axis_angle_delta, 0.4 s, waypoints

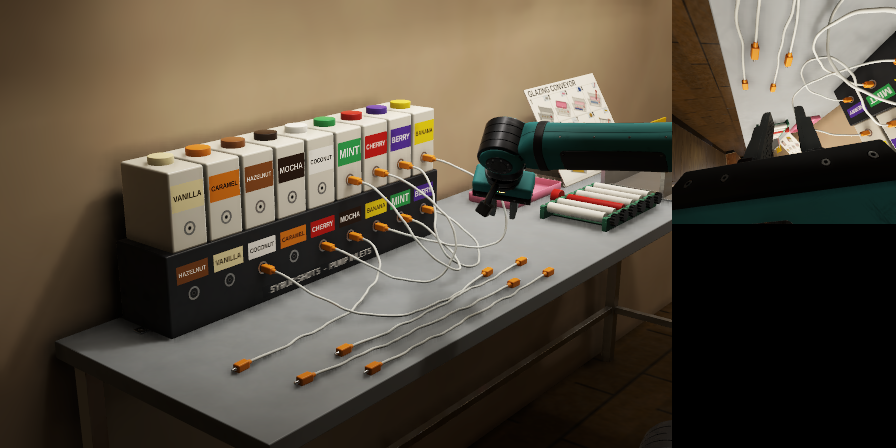R 453 -132 172, 23 -64 -74, 97 22 11, 28. Camera -175 1549 700, 49 -82 -30, -86 -51 -2

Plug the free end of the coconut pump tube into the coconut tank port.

position: 5.0 -5.3 -10.3; rotation: 0.10 0.52 -0.85 5.8
